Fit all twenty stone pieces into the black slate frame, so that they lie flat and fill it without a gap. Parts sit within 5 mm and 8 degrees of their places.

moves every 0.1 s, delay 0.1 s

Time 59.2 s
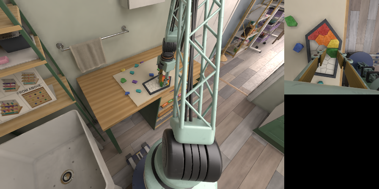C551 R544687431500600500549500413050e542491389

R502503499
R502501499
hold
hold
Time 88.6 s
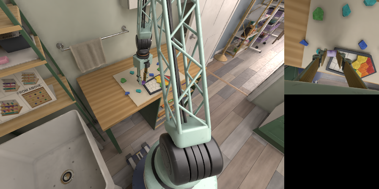C551 R501680430499600501575500566044e512487382

R520501484500461499500
R520501484500461499500
R520502484499461499500
R520502484499462499500
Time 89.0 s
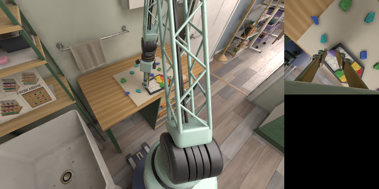C551 R511680422499600501521499598044e517485381

R520504484499464499500
R515504488500471499500
R511505492500480499500
R505505496499490499500
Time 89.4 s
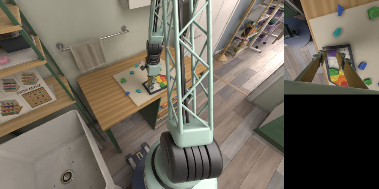C551 R518682417499600501474499597044e522484381

R502506498
R500504500
hold
R499500500
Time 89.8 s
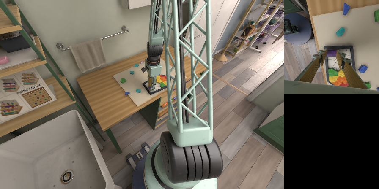C551 R519684416500600500469500595044e523486383

hold
R500500500
hold
hold
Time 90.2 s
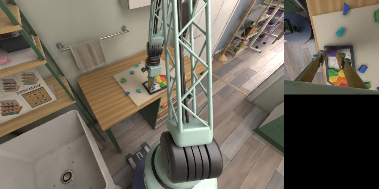C551 R519684416500600500469500595044e522486383

hold
R500501500500499500500
R500502499
R500505499
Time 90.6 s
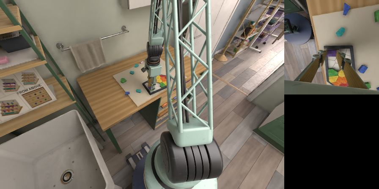C551 R519684416500600500468500595044e523486383

R500507499
R500508500
R500507499
R500505498
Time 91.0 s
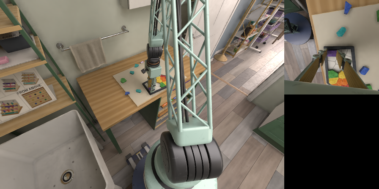C551 R519687416500600500468500595044e522488385

R499503498
hold
hold
hold
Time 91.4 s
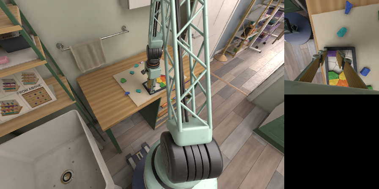C551 R519688415500600500468500595044e522489386

R500500500500500500510
R500500500500500500506
hold
hold
hold
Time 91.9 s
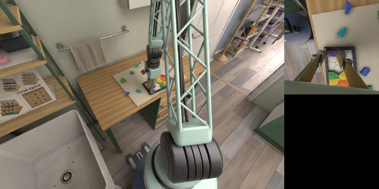C551 R519688415500600500468500595050e522489386

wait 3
R500493500
R498485501500499500515
R486483507500497500500
R471488515500494500500
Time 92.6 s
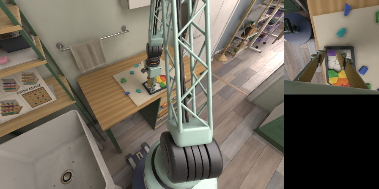C551 R518684416500600500467500594058e522487384

R458492522500492500500
R451493526500491500500
R449496528500490500500
R448499528500490501500
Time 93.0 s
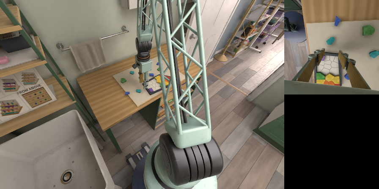C551 R503681423501600500458501591065e511486381

R449500527501491502500
R449501526501491502500
R448501527501490502500
R449503527501490502500
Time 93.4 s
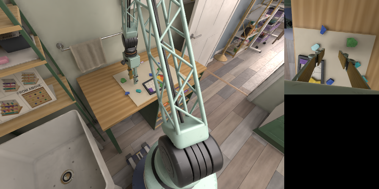C551 R479680436502600499444502583065e498491383

R453505525501491502500
R458507522501492502500
R468509517501494502500
R479509511501496502500
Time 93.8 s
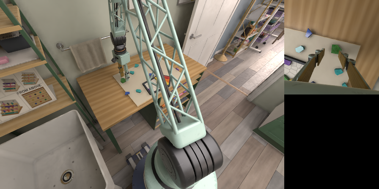C551 R462682445502600499435502576065e486499386

R490506506
hold
hold
R501500500501500501500
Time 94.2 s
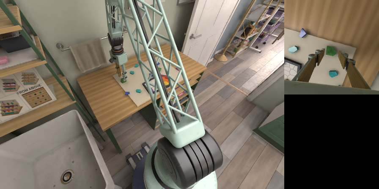C551 R456684448501600499432501574065e483503388

hold
R500500500
R500502500
R500508500
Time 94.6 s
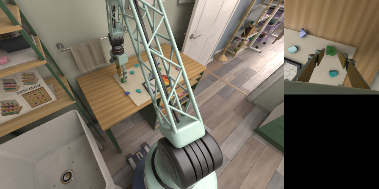C551 R456684448500600500432500573065e483502387

R500515500500501500500
R500515499
R500510499
R500503500
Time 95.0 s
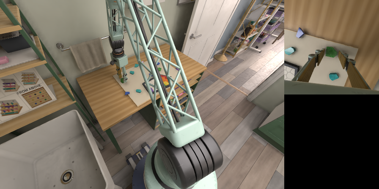C551 R456689448500600500433500574065e482505390

hold
hold
R500500500500500500474
hold
hold
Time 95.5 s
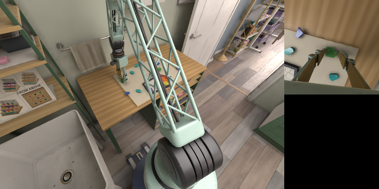C551 R456690448500600500433500574065e482506390

hold
hold
hold
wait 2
R500490500
